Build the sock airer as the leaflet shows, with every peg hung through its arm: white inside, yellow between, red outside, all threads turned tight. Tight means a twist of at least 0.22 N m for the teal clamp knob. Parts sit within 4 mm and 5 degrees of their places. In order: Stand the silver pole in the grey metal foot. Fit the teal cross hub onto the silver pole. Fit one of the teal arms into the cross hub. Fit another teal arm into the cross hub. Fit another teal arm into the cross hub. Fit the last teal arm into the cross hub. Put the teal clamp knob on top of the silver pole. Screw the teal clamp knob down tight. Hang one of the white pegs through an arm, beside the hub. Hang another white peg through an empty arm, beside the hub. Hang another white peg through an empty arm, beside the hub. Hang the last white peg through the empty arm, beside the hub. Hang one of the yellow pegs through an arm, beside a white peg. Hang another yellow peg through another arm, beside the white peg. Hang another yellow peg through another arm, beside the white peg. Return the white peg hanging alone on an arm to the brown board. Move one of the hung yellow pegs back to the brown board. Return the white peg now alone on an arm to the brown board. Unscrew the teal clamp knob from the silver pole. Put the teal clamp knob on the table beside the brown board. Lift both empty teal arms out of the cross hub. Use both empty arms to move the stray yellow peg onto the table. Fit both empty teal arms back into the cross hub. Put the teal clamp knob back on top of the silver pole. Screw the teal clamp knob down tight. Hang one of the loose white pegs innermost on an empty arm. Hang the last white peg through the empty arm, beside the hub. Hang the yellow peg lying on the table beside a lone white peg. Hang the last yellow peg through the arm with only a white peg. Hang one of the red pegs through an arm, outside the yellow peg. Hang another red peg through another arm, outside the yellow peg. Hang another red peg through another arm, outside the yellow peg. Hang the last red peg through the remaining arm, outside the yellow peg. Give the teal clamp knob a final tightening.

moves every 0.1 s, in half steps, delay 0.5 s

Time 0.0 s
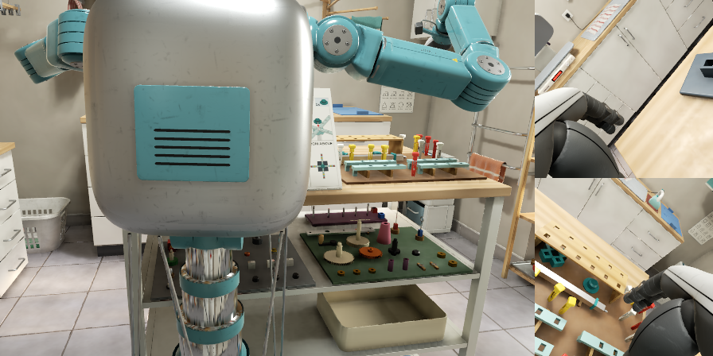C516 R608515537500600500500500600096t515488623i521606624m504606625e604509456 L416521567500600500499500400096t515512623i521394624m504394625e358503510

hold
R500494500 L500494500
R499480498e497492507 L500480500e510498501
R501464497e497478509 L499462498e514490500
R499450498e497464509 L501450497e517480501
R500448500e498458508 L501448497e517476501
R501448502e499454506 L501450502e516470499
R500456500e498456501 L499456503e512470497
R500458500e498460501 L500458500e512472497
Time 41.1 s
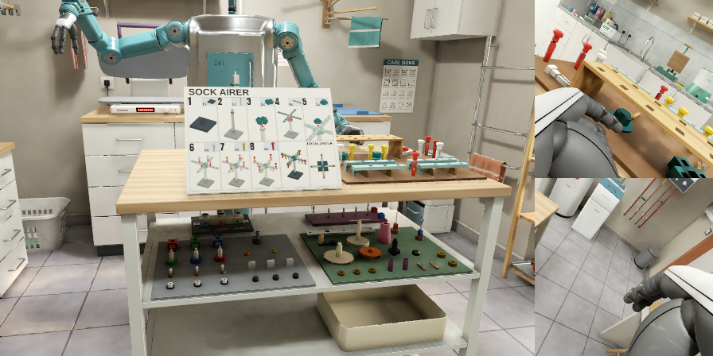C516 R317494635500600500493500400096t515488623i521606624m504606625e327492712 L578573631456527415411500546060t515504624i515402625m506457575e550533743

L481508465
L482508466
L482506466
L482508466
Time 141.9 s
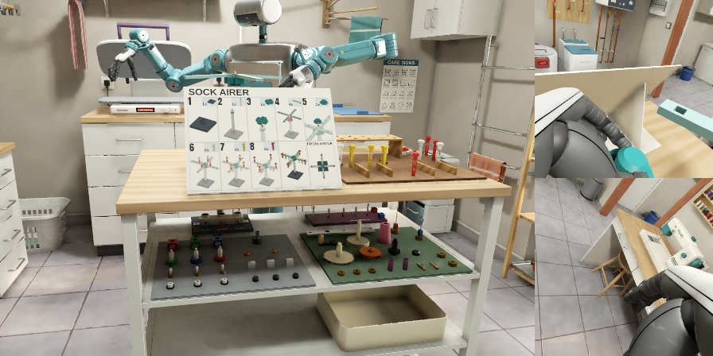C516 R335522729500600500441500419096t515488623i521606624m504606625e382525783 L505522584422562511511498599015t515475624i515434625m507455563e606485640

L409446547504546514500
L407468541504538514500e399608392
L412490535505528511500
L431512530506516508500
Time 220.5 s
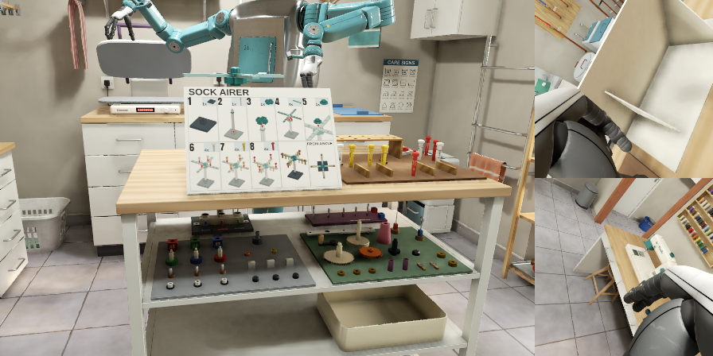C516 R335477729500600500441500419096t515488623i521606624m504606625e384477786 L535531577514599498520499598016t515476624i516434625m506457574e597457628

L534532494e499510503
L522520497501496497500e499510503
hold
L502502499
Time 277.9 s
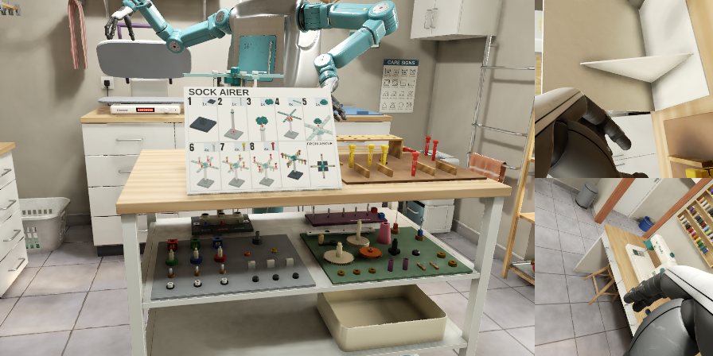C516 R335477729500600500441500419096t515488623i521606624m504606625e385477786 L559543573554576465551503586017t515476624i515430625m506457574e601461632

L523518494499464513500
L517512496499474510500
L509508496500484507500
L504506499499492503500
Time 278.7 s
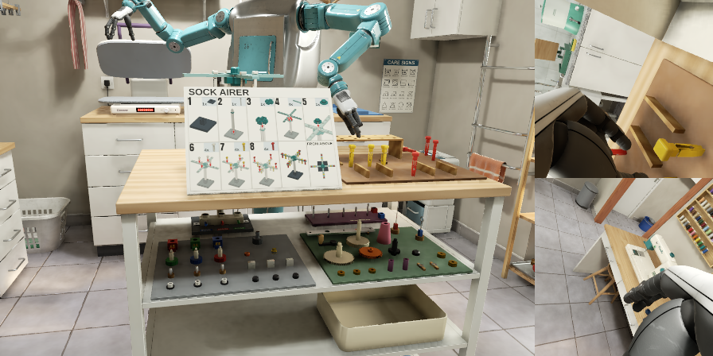C516 R335477729500600500441500419096t515488623i521606624m504606625e385477786 L570554571542590508482500598017t515476624i515430625m506457574e593463624

L492510496500502500500
L483520492500506500500
L483530492
L488534493500504500500
L495530496
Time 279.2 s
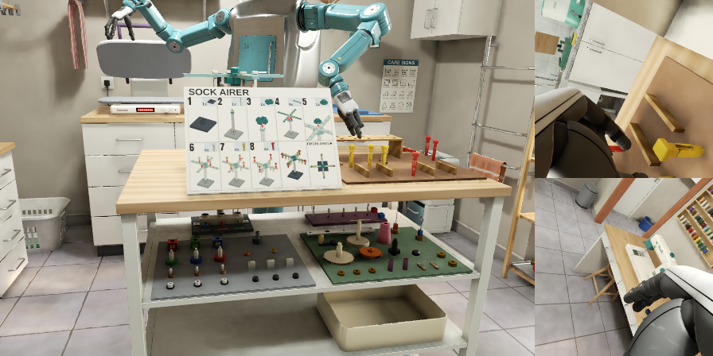C516 R335477729500600500441500419096t515488623i521606624m504606625e385477786 L571554571541591509480500598017t515476624i515430625m506457574e592464624

L499520498
L498512501
L500504500
hold
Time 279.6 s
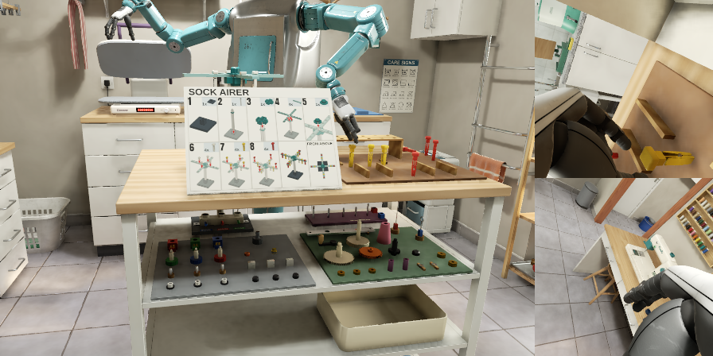C516 R335477729500600500441500419096t515488623i521606624m504606625e385477786 L568559569541591508482500598017t515476624i515430625m506457574e589465622

Lt500497500i500503500
Lt500495500i500505500
hold
Lt500496500i500505500
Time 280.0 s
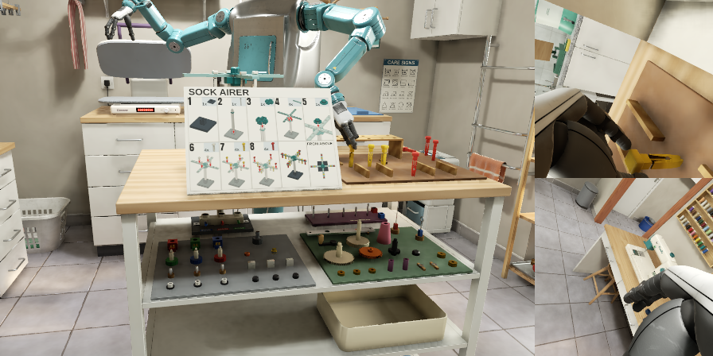C516 R335477729500600500441500419096t515488623i521606624m504606625e385477786 L567563569541591507483500599017t515476624i515430625m506457574e586468621

Lt500496500i500505500
Lt500496500i500505500
Lt500496500i500506500
Lt500498499i500504499m500500499
Lt500494498i501507497m500500497
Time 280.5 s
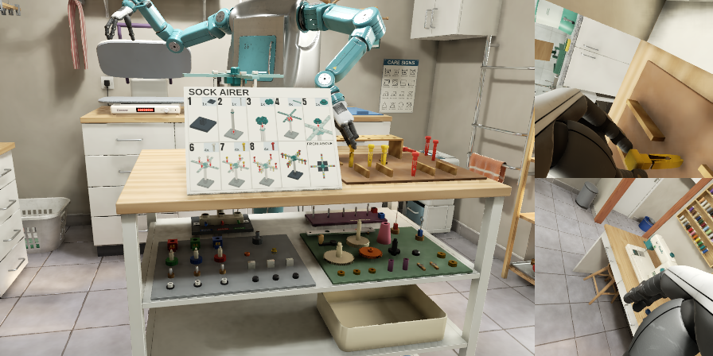C516 R335477729500600500441500419096t515488623i521606624m504606625e385477786 L568563569541591507483500599011t515471624i516434626m506457574e586468621

Lt501490497i502510496
Lt501489497m500500497
Lt501489497m500500497
Lt501489497m500500497
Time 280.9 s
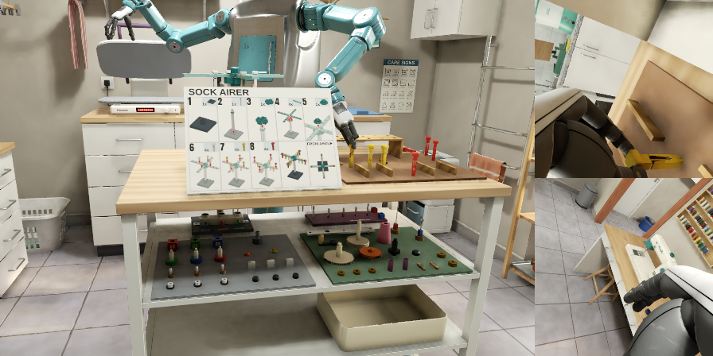C516 R335477729500600500441500419096t515488623i521606624m504606625e385477786 L568563569541591507483500599007t515469625i515438626m506457574e586468621

Lm500500497
hold
Lm500500497
L500490500
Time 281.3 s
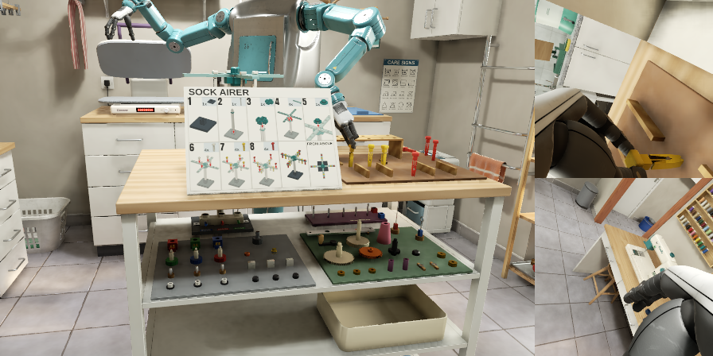C516 R335477729500600500441500419096t515488623i521606624m504606625e385477786 L568563569541591507483500599006t515469624i516439625m506457571e586468621

L500474500e508482502
L494452499500504500500m500500497
L484430498500512500500
L466416499500526500500
L442408496500544500500m500499498
L428406493500556500500
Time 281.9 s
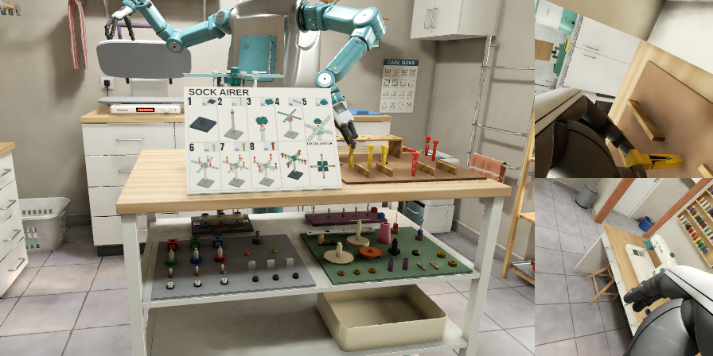C516 R335477729500600500441500419096t515488623i521606624m504606625e385477786 L568562569542591507483500599006t515469624i516439625m506456567e587468621

L422404492500560500500
L423404494502560499500
L423406494502560499500
L423406494500560500500
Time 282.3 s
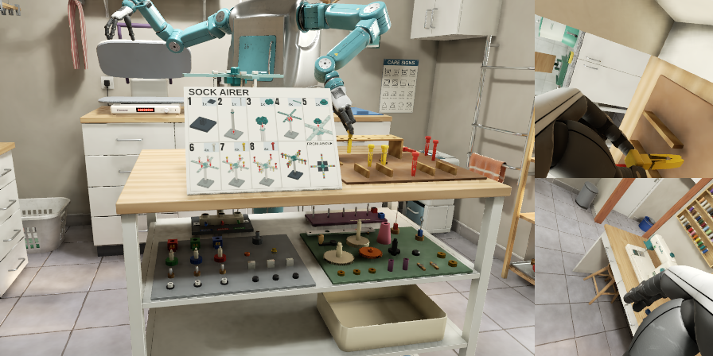C516 R335477729500600500441500419096t515488623i521606624m504606625e385477786 L564549569542591503493500600006t515469624i516439625m506456564e593462624

L425406492500560500500
L424406491500562500500
L421406493500562500500
L418410497500562500500
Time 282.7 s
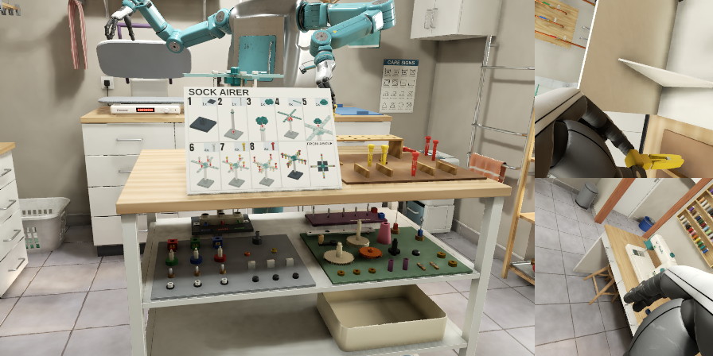C516 R335477729500600500441500419096t515488623i521606624m504606625e385477786 L548529567540591486534500594007t515469624i516439625m506455562e598458628

Re501500502 L413418503500566500500e470472477
L407430512500568500500
L401440521500568500500
L395456530500570500500
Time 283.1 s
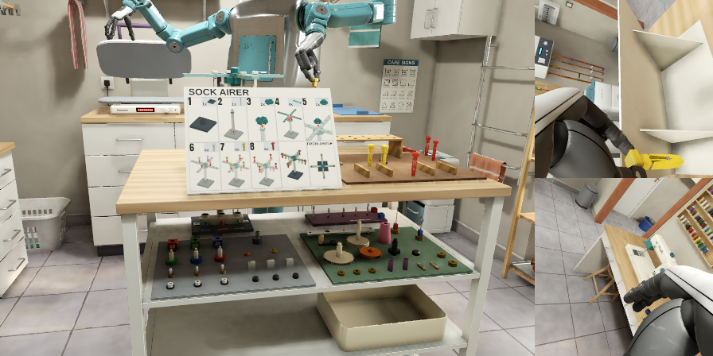C516 R335477729500600500441500419096t515488623i521606624m504606625e385477786 L532509565530591470571500570007t515469624i516439625m506455562e599455629

L392468536500570500500
L392482543500566500500
L392492548501564502500
L393498552501564502500e417492469
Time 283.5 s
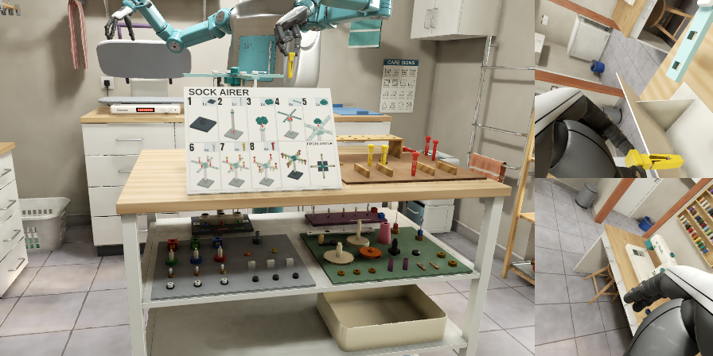C516 R335477729500600500441500419096t515488623i521606624m504606625e385476786 L513491565513590460595499530007t515469624i516439625m506455562e593450624

L394502554500564500500
L398506559500562500500t502489497
L400512567500560500500
L409514568498556501500
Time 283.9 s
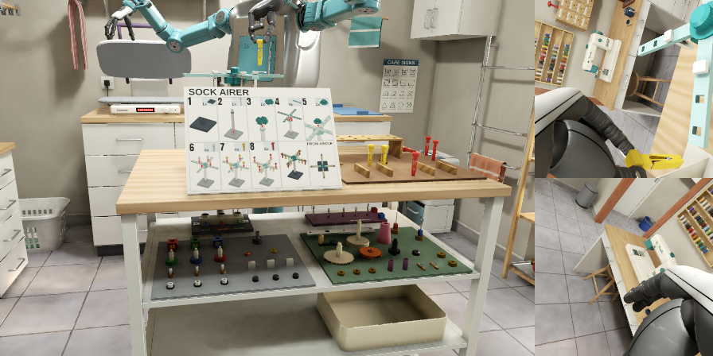C516 R335477729500600500441500419096t515488623i521606624m504606625e385476786 L489484572493591458598499481007t515469624i516439625m506455562e579446617

L421516565498550501500e415510495
L437516557500540500500e428504500
L451514549500532500500
L465512538500522500500
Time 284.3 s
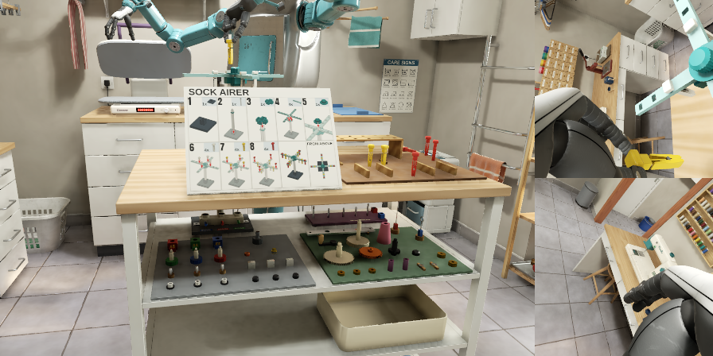C516 R335477729500600500441500419096t515488623i521606624m504606625e385476786 L466484584475591467580500439007t515469624i516439625m506455562e561446611

L478508524500514500500
L488506515500508500500
hold
hold
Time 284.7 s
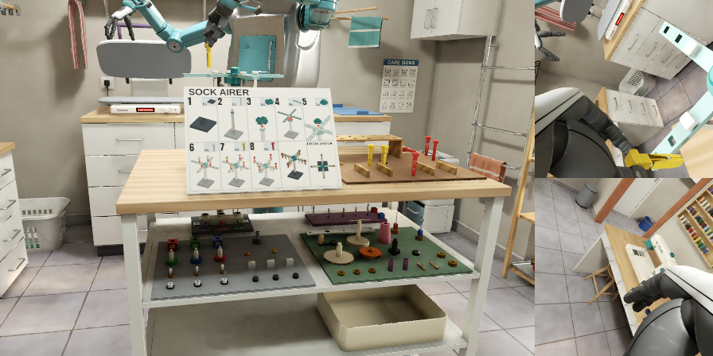C516 R335477729500600500441500419096t515488623i521606624m504606625e385476786 L449487598464591477553499415007t516469624i516439625m506455562e542448609

hold
L503506498499502503500
L504514495501506504500
L504516495
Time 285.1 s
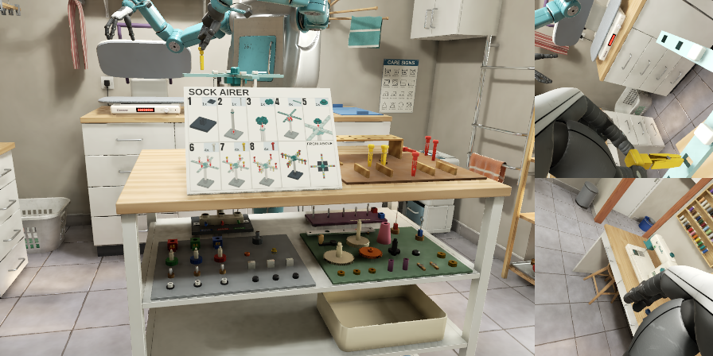C516 R335477729500600500441500419096t515488623i521606624m504606625e385476786 L443489604462591482542499409007t516469624i516439625m506455562e536450610

L502514499
L500510500
L500508500
hold
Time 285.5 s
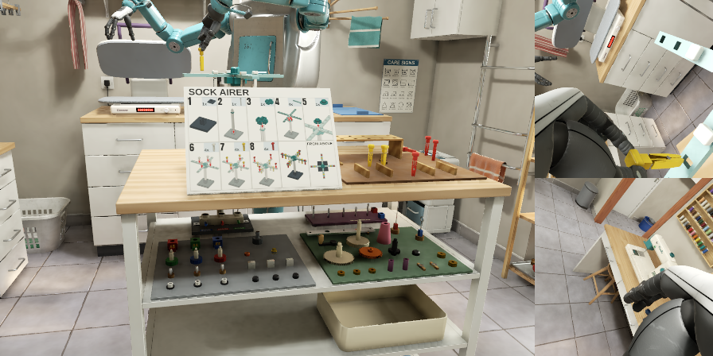C516 R335477729500600500441500419096t515488623i521606624m504606625e385477786 L444490604461590482540500409007t516469624i516439625m506455562e536450610

L500502500
hold
hold
L500520500
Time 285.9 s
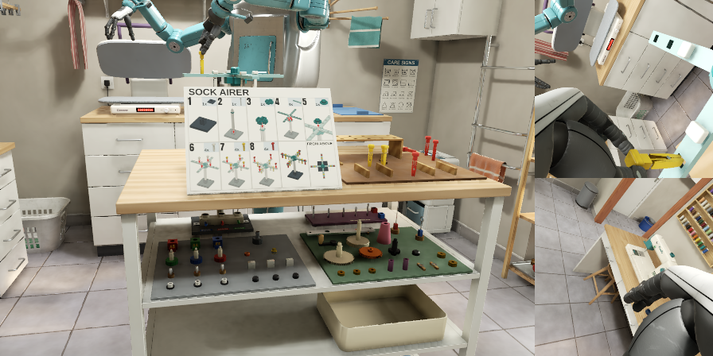C516 R335477729500600500441500419096t515488623i521606624m504606625e385477786 L444493604460590483539500408007t516469624i516439625m506455562e536453610

L500540500
L500554500
L500556500e503518501
L501546502e503516501
L501530502
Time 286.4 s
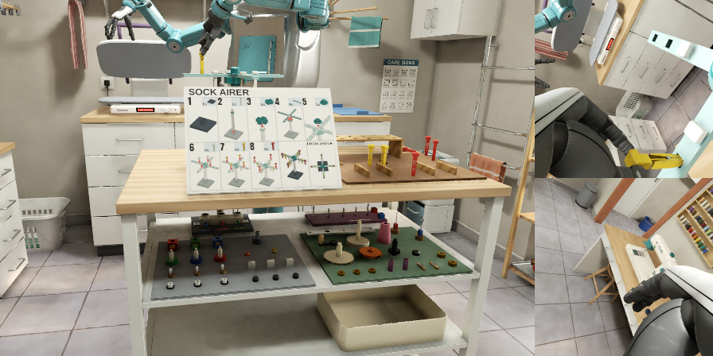C516 R335477729500600500441500419096t515488623i521606624m504606625e385477786 L444493604460590483539500408007t516469624i516439625m506455562e536453610

L500516500
hold
hold
hold
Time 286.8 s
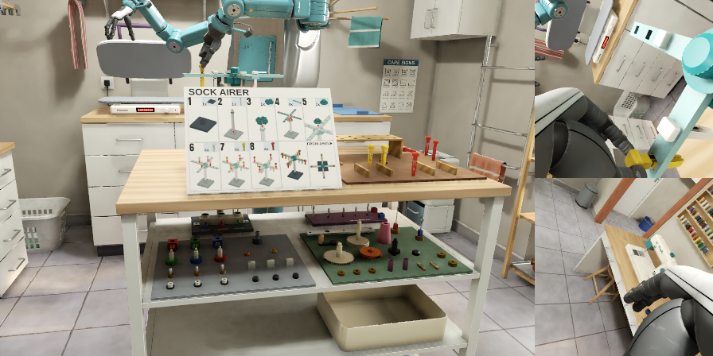C516 R335477729500600500441500419096t515488623i521606624m504606625e385477786 L444505604460590483539500408007t516469624i516439625m506455562e537457610

Lt501494499i500504499
Lt500501500i500501500
Li500499500
Lt500502500i500499500
Lt500502500i500498500
Lt500503500i500497500
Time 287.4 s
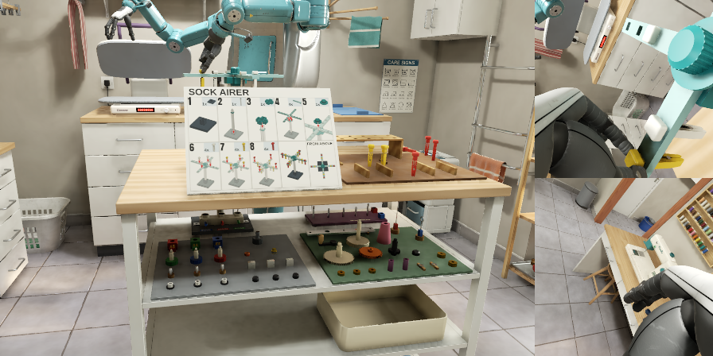C516 R335477729500600500441500419096t515488623i521606624m504606625e385477786 L444507604460590483539500408007t516469624i516439625m506455562e537460610

Lt500505500i500495500m500501504
Li500495500m500501506
hold
Lm500500506
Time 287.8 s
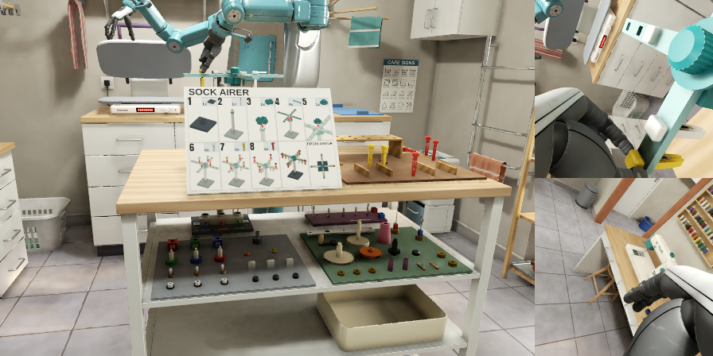C516 R335477729500600500441500419096t515488623i521606624m504606625e385477786 L444507604460590483539500408010t516471624i516437625m506455562e537460610

Lm500500506
Lm500500502
Lm500500502
Lm500500502
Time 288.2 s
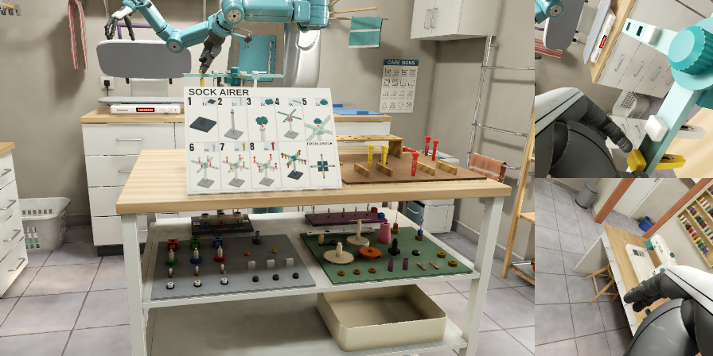C516 R335477729500600500441500419096t515488623i521606624m504606625e385477786 L444507604460590483539500408016t515475624i516432625m506456566e537460610

hold
L500498500
L503484501
L507466500500498500500
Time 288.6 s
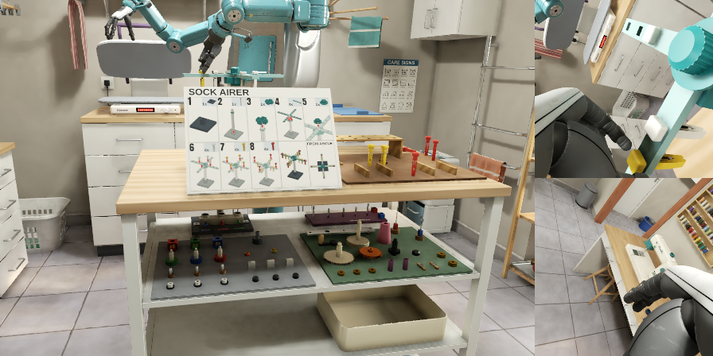C516 R335477729500600500441500419096t515488623i521606624m504606625e385477786 L444507604460590483539500408017t515476624i516431625m506457573e537460610

L525450498500490500500
L547442495500480500500
L579450488500464500500e605462499
L603466481500452500500
L615480478500446500500
L618488479502444499500
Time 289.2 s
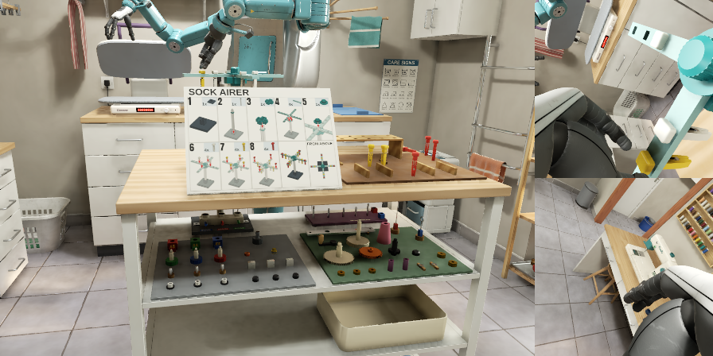C516 R335477729500600500441500419096t515488623i521606624m504606625e385477786 L445503604460590483540500408017t515476624i516431625m506457574e538458610

L615490478502442499500i499500500
L615494478502442499500
L615498478502442499500
L617502477502444499500
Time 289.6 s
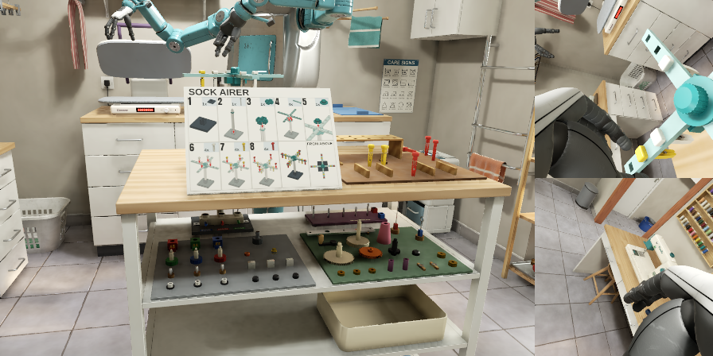C516 R335477729500600500441500419096t515488623i521606624m504606625e385476786 L463494601466590471564500423017t515476624i516431625m506457574e557451610

L616502475502444499500
L615504474502442499500
L613510475500440500500
L613516475500438500500e558520572
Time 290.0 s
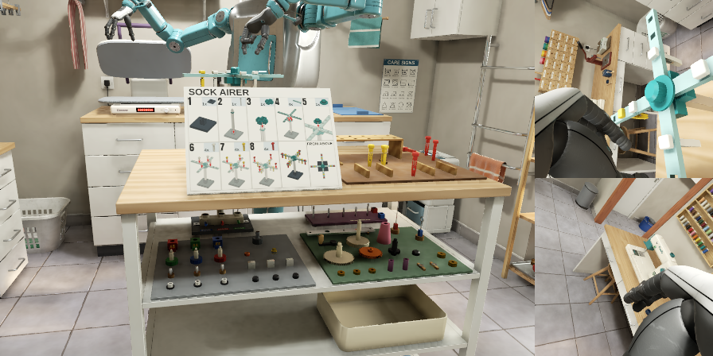C516 R335477729500600500441500419096t515488623i521606624m504606625e385477786 L488492595481590461590500457017t515476624i515430625m506457574e584450618

Re498498501 L611528476502436499500e546524565
L609538475502434499500e537522559
L603550474499434498500e529514550
L600562476499434498500e519510540
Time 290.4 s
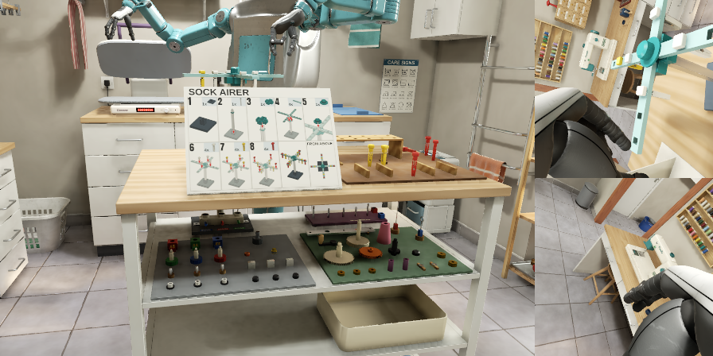C516 R335477729500600500441500419096t515488623i521606624m504606625e385476786 L513493590498590457600500497017t515476624i515430625m506457574e602453632

L594572478502432499500e511508524
L588578477500432500500
L585584477500432500500
L584586478500434500500
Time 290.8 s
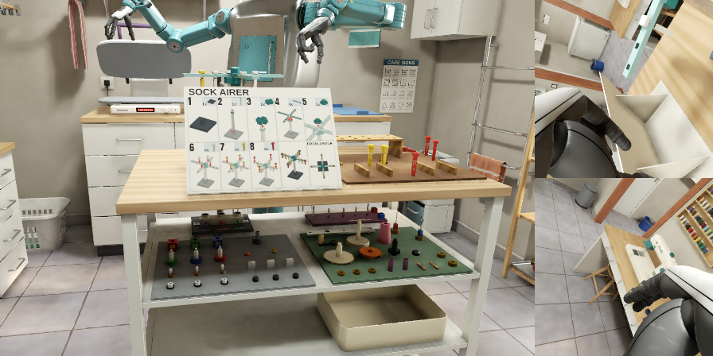C516 R335476729500600500441500419096t515488623i521606624m504606625e385476786 L537499585518590461590501543017t515476624i515430625m506457574e613458647

L582588479502434499500
L584588478502434499500
L583586476499434498500
L583584476499434498500
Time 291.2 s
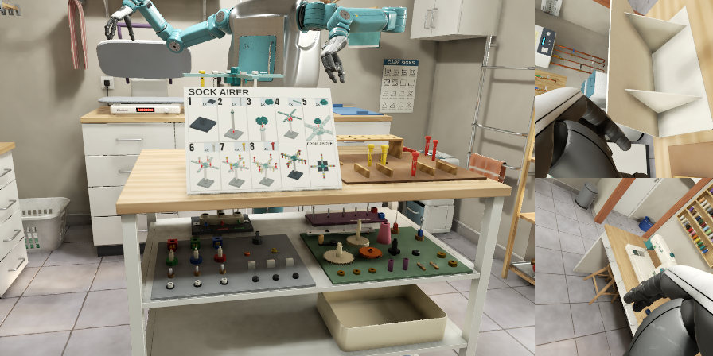C516 R335477729500600500441500419096t515488623i521606624m504606625e385476786 L558514581534591475559500580017t515476624i515430625m506457574e616459652

L578578479500440500500
L568570483500446500500
L555558485500456500500
L543544488500466500500
